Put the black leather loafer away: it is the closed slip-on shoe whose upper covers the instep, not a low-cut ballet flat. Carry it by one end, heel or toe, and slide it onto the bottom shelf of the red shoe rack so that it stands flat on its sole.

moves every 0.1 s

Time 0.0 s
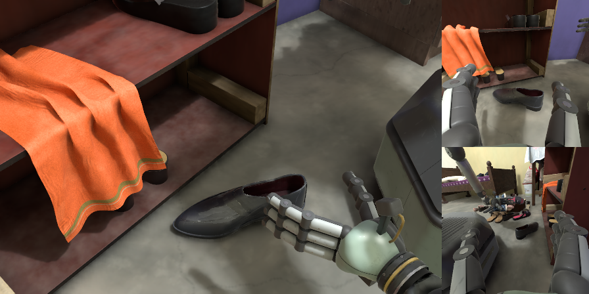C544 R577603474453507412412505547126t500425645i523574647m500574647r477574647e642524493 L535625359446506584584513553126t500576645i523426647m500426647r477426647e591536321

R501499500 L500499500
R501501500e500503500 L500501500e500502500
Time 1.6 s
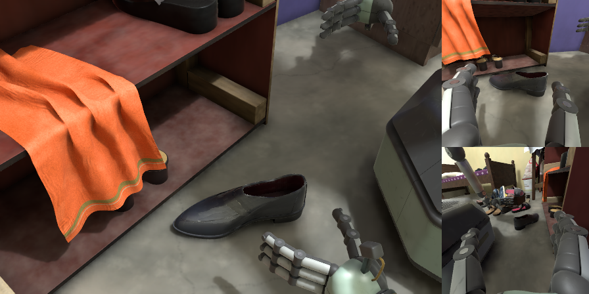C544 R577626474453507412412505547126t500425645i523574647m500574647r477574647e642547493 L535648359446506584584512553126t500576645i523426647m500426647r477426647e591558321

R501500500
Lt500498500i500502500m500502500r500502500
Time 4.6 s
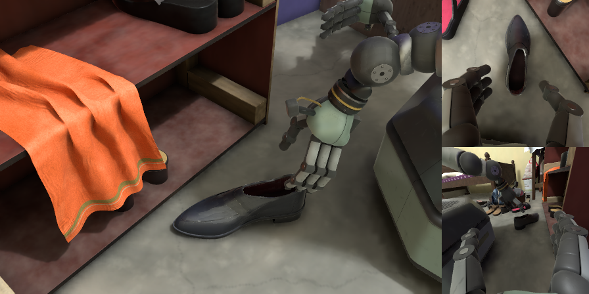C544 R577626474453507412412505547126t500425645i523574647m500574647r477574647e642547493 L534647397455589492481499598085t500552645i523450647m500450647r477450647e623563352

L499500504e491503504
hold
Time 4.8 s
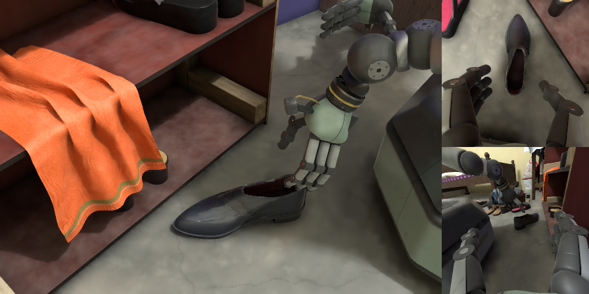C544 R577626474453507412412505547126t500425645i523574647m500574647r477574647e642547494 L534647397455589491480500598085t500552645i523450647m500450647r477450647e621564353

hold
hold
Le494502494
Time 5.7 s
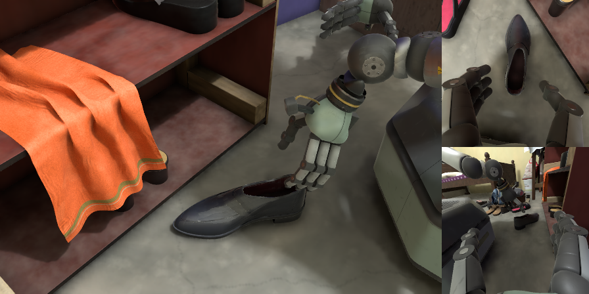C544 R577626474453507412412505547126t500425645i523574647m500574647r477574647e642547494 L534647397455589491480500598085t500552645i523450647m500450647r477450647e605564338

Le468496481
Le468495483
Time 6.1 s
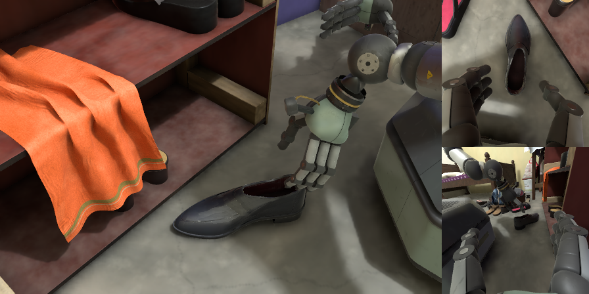C544 R577626474453507412412505547126t500425645i523574647m500574647r477574647e642547494 L534647397455589491480500598085t500552645i523450647m500450647r477450647e591562331

Le471493489
L498504499t500499500e482495494
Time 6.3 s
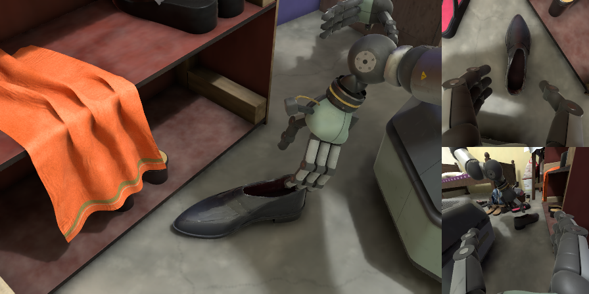C544 R577626474453507412412505547126t500425645i523574647m500574647r477574647e642547494 L533647397455589491480500598085t500552645i523450647m500450647r477450647e584561328

L495511498t500494500i500502500m500502500r500502500e497499501
L491518499t500498500i500501500m500501500r500501500
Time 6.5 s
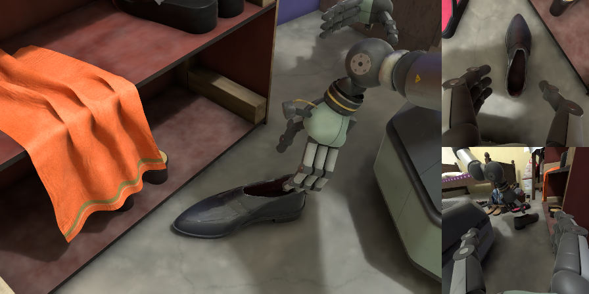C544 R577626474453507412412505547126t500425645i523574647m500574647r477574647e642547494 L532650397455589491480500598083t500551645i523450647m500450647r477450647e583561328

L489526499t500497500i500501500m500501500r500501500
L490532498t500491500i500505500m500505500r500505500
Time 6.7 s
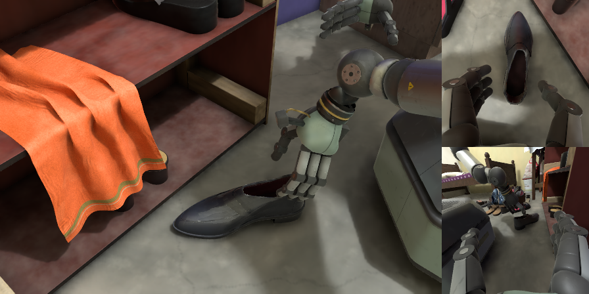C544 R577626474453507412412505547126t500425645i523574647m500574647r477574647e642547493 L530656397455589491480500598081t500549645i523451647m500451647r477451647e585562331

L492533499t500501500i500501500m500501500r500501500
L495531499t500495500i500503500m500503500r500503500e501505518
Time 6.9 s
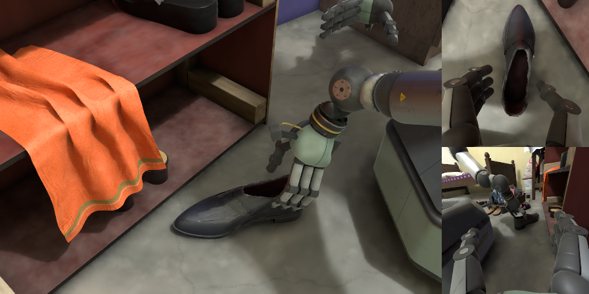C544 R577626474453507412412505547126t500425645i523574647m500574647r477574647e642547493 L528663396455589491480500598075t500546645i523453647m500453647r477453647e587563335

L497526500t500504500i500499500m500499500r500499500e495503514
L498519500e494502511
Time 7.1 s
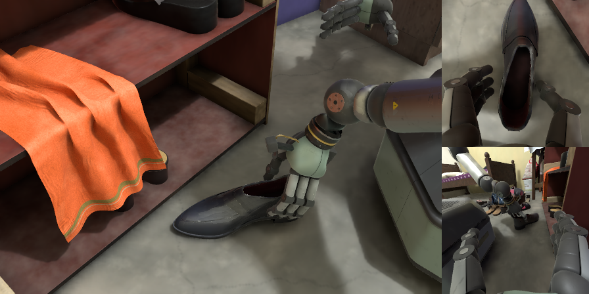C544 R577626474453507412412505547126t500425645i523574647m500574647r477574647e642547493 L527669396455589491480500598075t500546645i523453647m500453647r477453647e586564339

L499515500e497502509
L499508500
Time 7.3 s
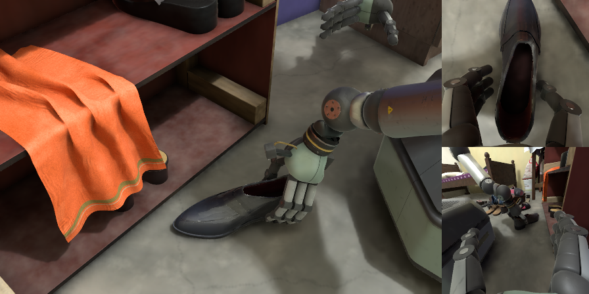C544 R577626474453507412412505547126t500425645i523574647m500574647r477574647e642547494 L527672396455589491480500598078t500548645i523453647m500453647r477453647e585564341

L500503499
hold
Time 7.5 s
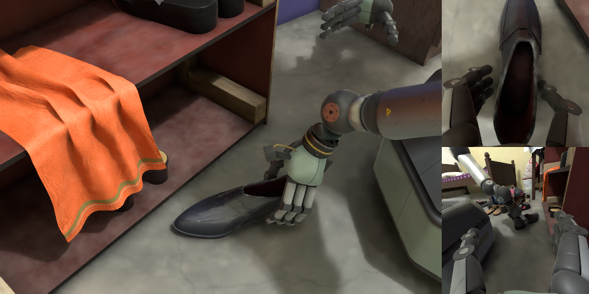C544 R577626474453507412412505547126t500425645i523574647m500574647r477574647e642547494 L527673396455589491480500598079t500549645i523452647m500452647r477452647e585565341

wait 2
L500499500
hold
L499498500
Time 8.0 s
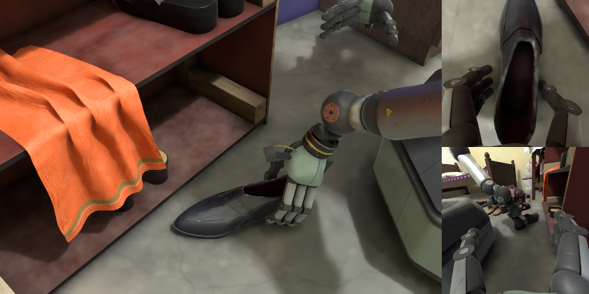C544 R577626474453507412412505547126t500425645i523574647m500574647r477574647e642547494 L527673396455589491480500598079t500549645i523452647m500452647r477452647e585565341

hold
hold
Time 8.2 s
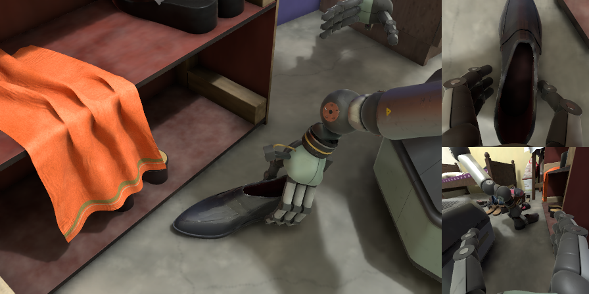C544 R577626474453507412412505547126t500425645i523574647m500574647r477574647e642547494 L527673396455589491480500598076t500547645i523453647m500453647r477453647e585565341

Lt500499500
Lt500496500i500503500m500503500r500503500
Lt500495500i500504500m500504500r500504500
Li500504500m500504500r500504500
Li500504500m500504500r500504500
Li500505500m500505500r500505500
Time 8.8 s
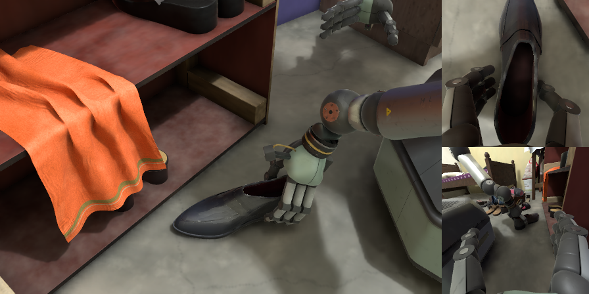C544 R577626474453507412412505547126t500425645i523574647m500574647r477574647e642547494 L527673396455589491480500598070t500545645i523457647m500457647r477457647e585565341

Lt500498500i500505500m500505500r500505500
Lt500496500i500505500m500505500r500505500
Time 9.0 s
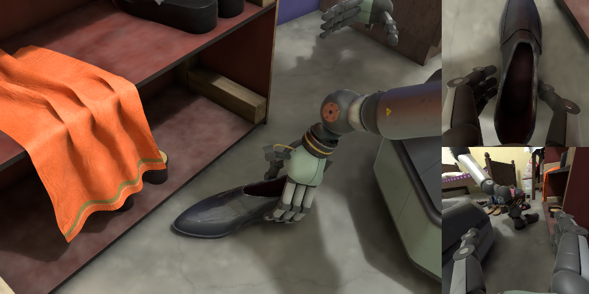C544 R577626474453507412412505547126t500425645i523574647m500574647r477574647e642547494 L527673396455589491480500598066t500544645i523460647m500460647r477460647e585565341

Li500505500m500505500r500505500
Lt500496500i500505500m500505500r500505500
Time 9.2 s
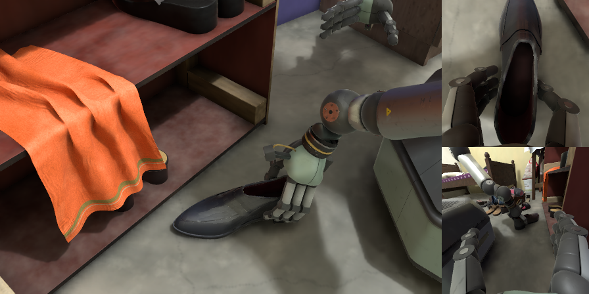C544 R577626474453507412412505547126t500425645i523574647m500574647r477574647e642547494 L527673396455589491480500598062t500542645i523463647m500463647r477462647e585565341

Lt500500499i500505500m500505500r500505500
Li500505500m500505500r500500499
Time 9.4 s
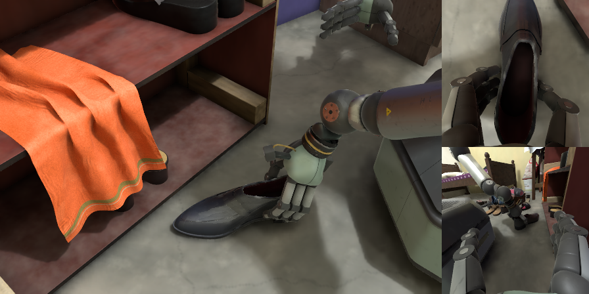C544 R577626474453507412412505547126t500425645i523574647m500574647r477574647e642547494 L527673396455589491480500598059t500542645i523466647m500466647r477464647e585565341

Li500505500m500505500
Li500506500m500506500r500499500
Li500501499m500506499
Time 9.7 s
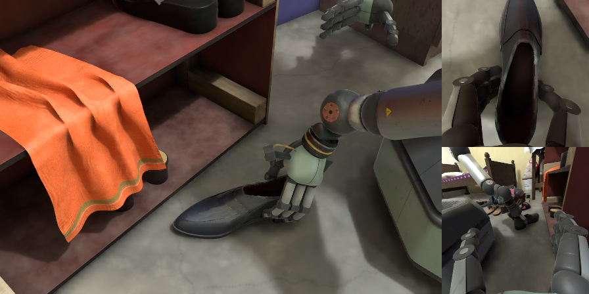C544 R577626474453507412412505547126t500425645i523574647m500574647r477574647e642547494 L527673396455589491480500598057t500543645i523468647m500469647r477463646e585565341

Lt500493500i500503499m500503499r500503500
Lt500480498i500509498m500508498r500510499
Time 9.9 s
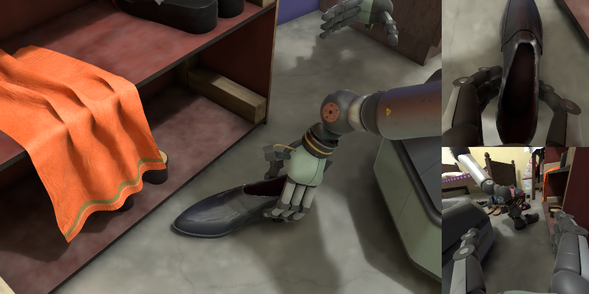C544 R577626474453507412412505547126t500425645i523574647m500574647r477574647e642547494 L527673396455589491480500598055t500542645i523469646m500470647r477464647e585565341

Lt500469493i500515497m500513497r500515497
Lt500468492i500516496m500516496r500515497
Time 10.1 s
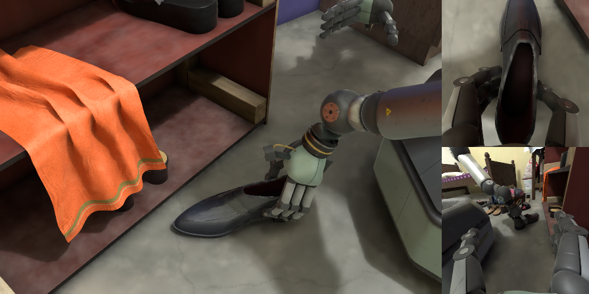C544 R577626474453507412412505547126t500425645i523574647m500574647r477574647e642547494 L527673396455589491480500598051t500539645i523469646m500470647r477466646e585565341

L500495500t500469491i500519495m500518495r500517496
L500488500500500501500m500519495e496497492
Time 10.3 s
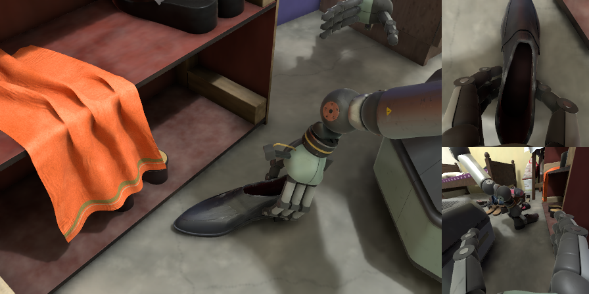C544 R577626474453507412412505547126t500425645i523574647m500574647r477574647e642547494 L527672396455589491480500598048t500537644i523471646m500471646r477467646e585565341

L501479500499500503500e498497489
L501473500499500504500r500515498e506498490
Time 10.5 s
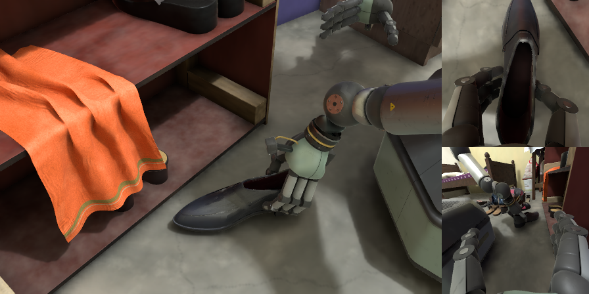C544 R577626474453507412412505547126t500425645i523574647m500574647r477574647e642547494 L527667396454588491481500598047t500537644i523472646m500472646r477468645e584564338

L501472501499500504500e511500492
L500474500499500504500e510500495
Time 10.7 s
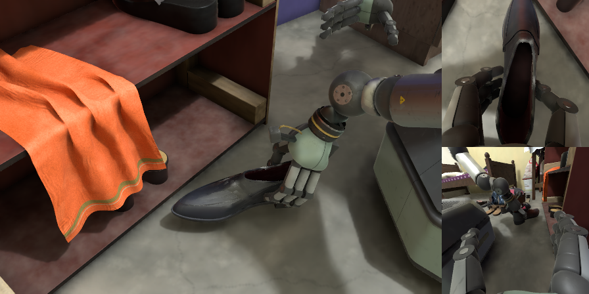C544 R577626474453507412412505547126t500425645i523574647m500574647r477574647e642547494 L527661396451587490481500598046t500537644i523472646m500473646r477468646e587564336

L501479500e506499497
L501484500500500503500
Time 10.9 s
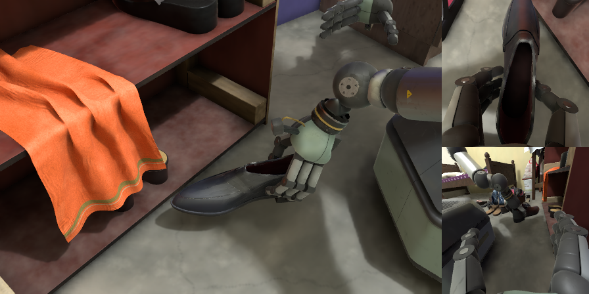C544 R577626474453507412412505547126t500425645i523574647m500574647r477574647e642547493 L527657396450586490481500598046t500537644i523472646m500473646r477469646e588563335

L500490500
hold
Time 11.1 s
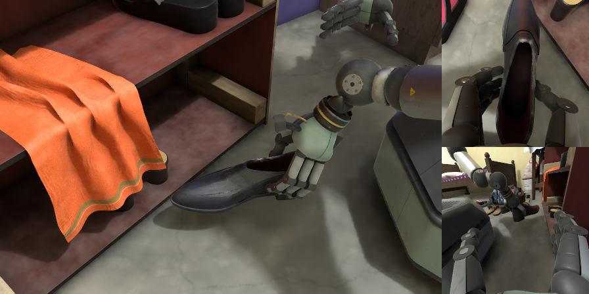C544 R577626474453507412412505547126t500425645i523574647m500574647r477574647e642547493 L527656396449586490481500598046t500537644i523472646m500473646r477469646e588563334

hold
L500499501500501501500
L500499502500504501500
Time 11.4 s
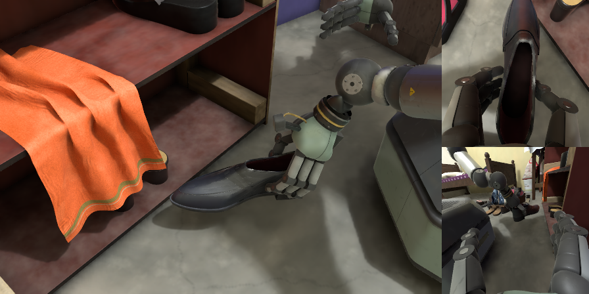C544 R577626474453507412412505547126t500425645i523574647m500574647r477574647e642547493 L527656396449585490481500598046t500537644i523472646m500473646r477469646e588563334

L500499503500507501500
L501499505500511501500
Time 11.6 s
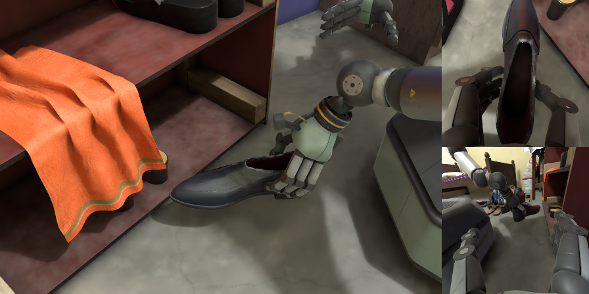C544 R577626474453507412412505547126t500425645i523574647m500574647r477574647e642547493 L527656397448585493486500599046t500537644i523472646m500473646r477469646e588563333

L501499508500515500500
L501500508500518500500
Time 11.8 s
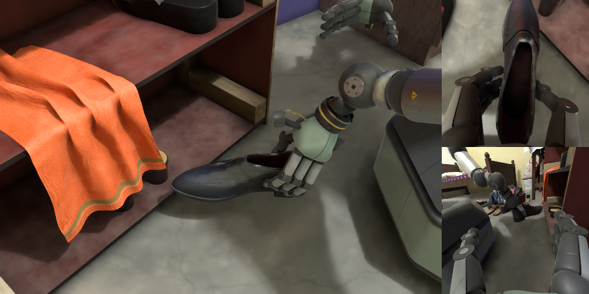C544 R577626474453507412412505547126t500425645i523574647m500574647r477574647e642547493 L527656399448585498497500600046t500537644i523472646m500473646r477469646e587562331

L501500508500519501500e490494486
L501500509500519501500e488493486
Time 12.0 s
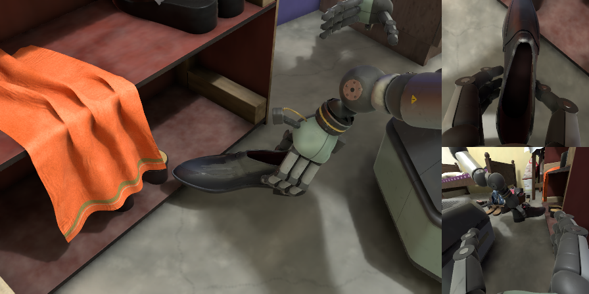C544 R577626474453507412412505547126t500425645i523574647m500574647r477574647e642547493 L528657401448585505511500599046t500537644i523472646m500473646r477469646e585561328

L500499509501519501500
L501500509501520500500
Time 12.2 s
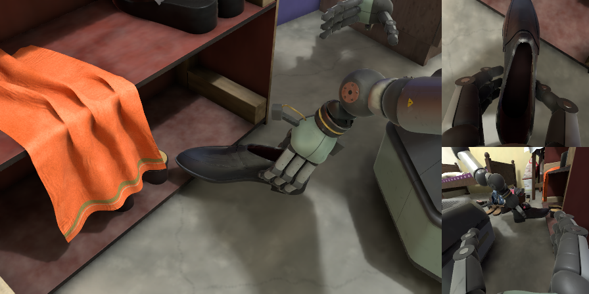C544 R577626474453507412412505547126t500425645i523574647m500574647r477574647e642547493 L527657403449585513525500597046t500537644i523472646m500473646r477469646e583559325

L500500509500519500500
L496500513500519501500
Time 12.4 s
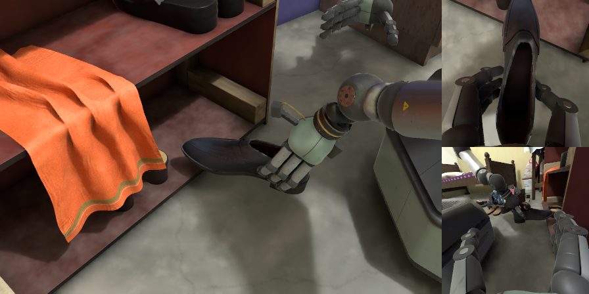C544 R577626474453507412412505547126t500425645i523574647m500574647r477574647e642547493 L528657405452585520539500592046t500537644i523472646m500473646r477469646e580558323

L491501517501519501500
L480503526501516500500e477500513
